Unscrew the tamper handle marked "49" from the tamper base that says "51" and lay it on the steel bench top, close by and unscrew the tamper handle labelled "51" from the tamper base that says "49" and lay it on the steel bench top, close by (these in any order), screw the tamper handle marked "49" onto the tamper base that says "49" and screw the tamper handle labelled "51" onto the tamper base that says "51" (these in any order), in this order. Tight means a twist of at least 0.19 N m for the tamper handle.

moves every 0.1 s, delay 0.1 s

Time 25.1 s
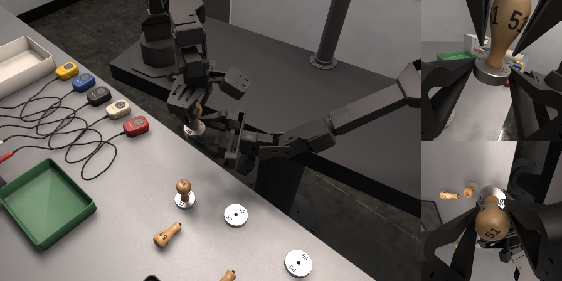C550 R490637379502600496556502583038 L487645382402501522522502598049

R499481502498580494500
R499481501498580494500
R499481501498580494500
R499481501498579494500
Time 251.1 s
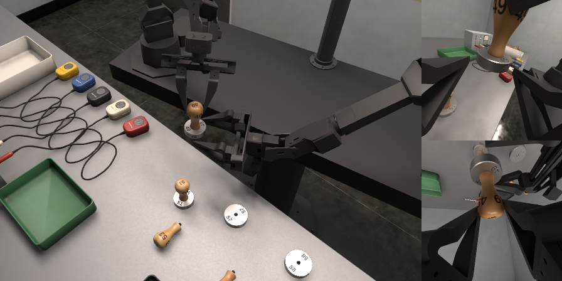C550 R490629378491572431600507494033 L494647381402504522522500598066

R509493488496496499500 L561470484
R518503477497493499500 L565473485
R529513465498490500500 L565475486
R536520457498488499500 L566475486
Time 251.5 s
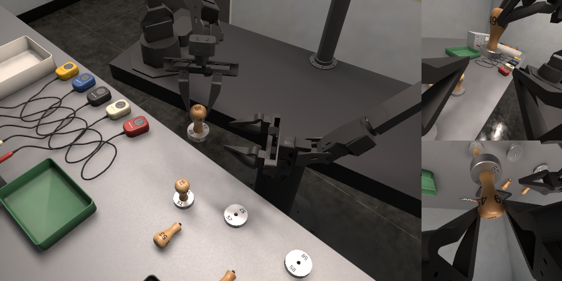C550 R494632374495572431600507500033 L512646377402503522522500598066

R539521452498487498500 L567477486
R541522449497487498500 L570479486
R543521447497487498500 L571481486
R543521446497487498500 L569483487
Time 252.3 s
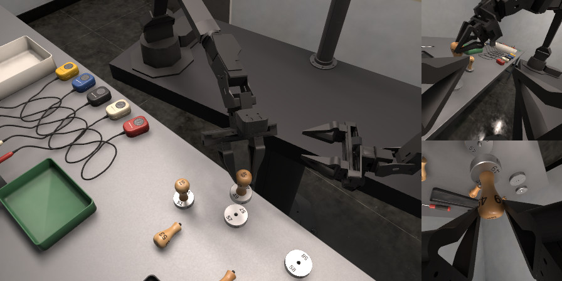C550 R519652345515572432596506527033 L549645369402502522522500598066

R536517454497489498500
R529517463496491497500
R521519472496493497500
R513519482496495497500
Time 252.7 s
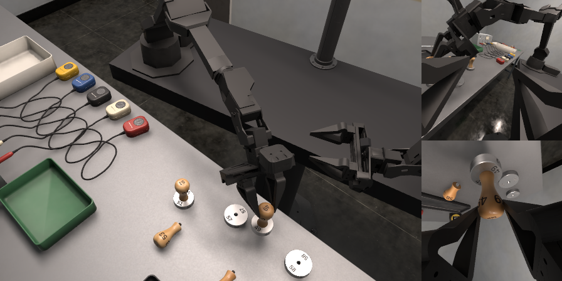C550 R528661335522572434593506537033 L551645368402502522522500598066

R506515490497498498500
R501508494
R499500496
R499497497
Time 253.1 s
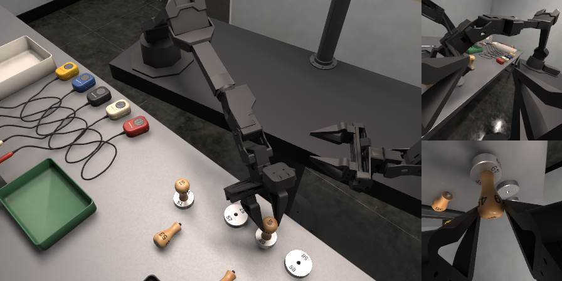C550 R530670332525572435592505540033 L551645368402502522522500598066

R499495497
R499493497
hold
hold
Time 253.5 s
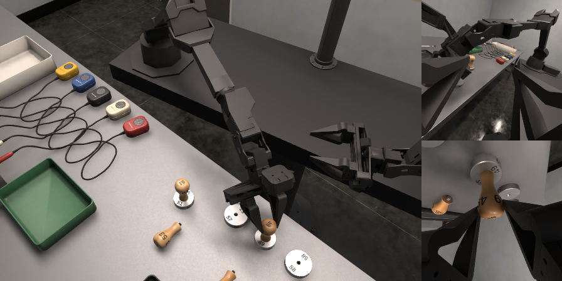C550 R530672333525571435592505540033 L551645368402502522522500598066

hold
R500482496497500499523
R501476496
R501474496496500499500
R502472496
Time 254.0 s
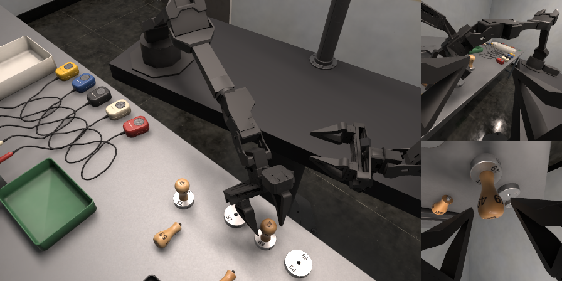C550 R530672333525572435592505540056 L551645368402502522522500598066

R502464498494500498500
R502455501494500497500
R501449506
R500441510
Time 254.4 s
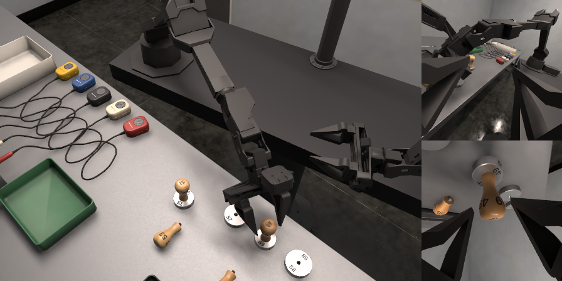C550 R529672333524572435592505540056 L551645368402502522522500598066

R498437516
R496435522
R492431530
R489428536
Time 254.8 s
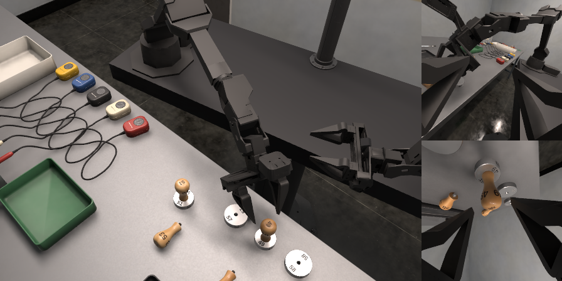C550 R528665339524572435592505540056 L551645368402502522522500598066

R486429539
R485434539
R487444533495500498500
R489453526496500498500
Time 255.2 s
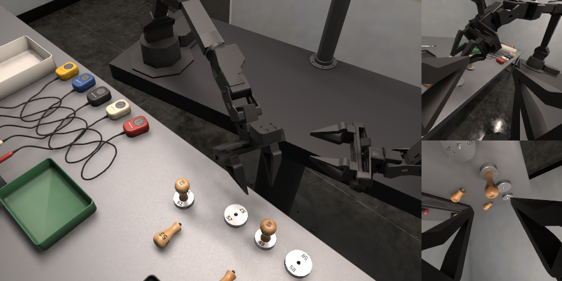C550 R523653351524572435592505540056 L551645368402502522522500598066

R494461517
hold
R499471505
hold
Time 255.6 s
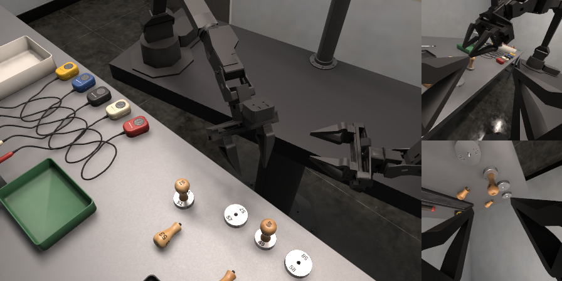C550 R521649355524572435592505540056 L551645368402502522522500598066

hold
hold
hold
hold
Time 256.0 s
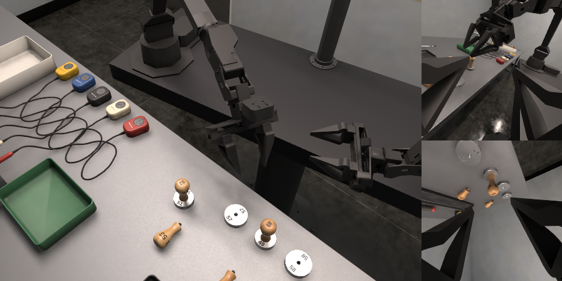C550 R521649356524572435592505540056 L551645368402502522522500598066

hold
hold
hold
hold
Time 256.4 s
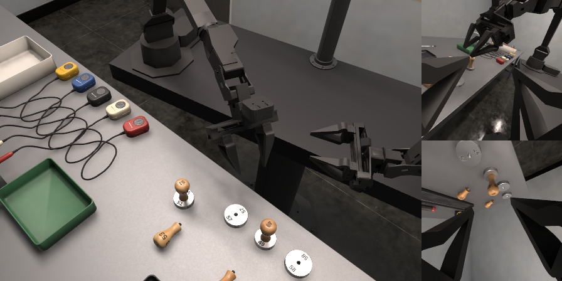C550 R521649356524572435592505540056 L551645368402502522522500598066

done
